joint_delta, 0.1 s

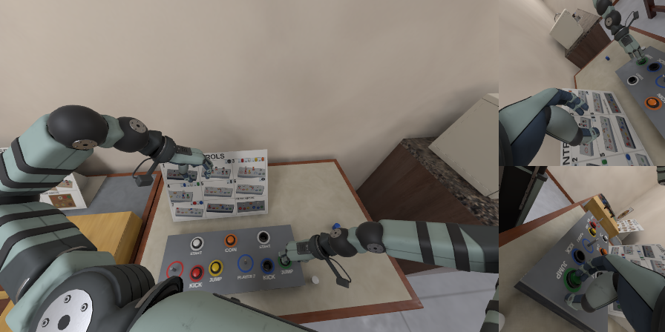R joints 104 42 42 130 18 -2 -118, 289 -82 886, 0 2 -100, -22 98 2, 33, tips 12 16 104, 20 61 105, 6 61 104, -8 34 55. L joints 103 80 115 132 78 -23 -76, 367 246 1132, 0 0 -100, -64 77 0, 34, tips 13 -16 105, 20 -62 106, 5 -62 106, -8 -34 55. Torso joints 789. Base. Head 16 49. Camera 126 23 1519, 63 18 -76, 28 -96 0

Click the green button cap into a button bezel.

R521503501508514497523504t500500500i500504501m500504502r500500500 L501500501500501499501499t500500500i500499500m500500500r500500500 B500500500 E499500
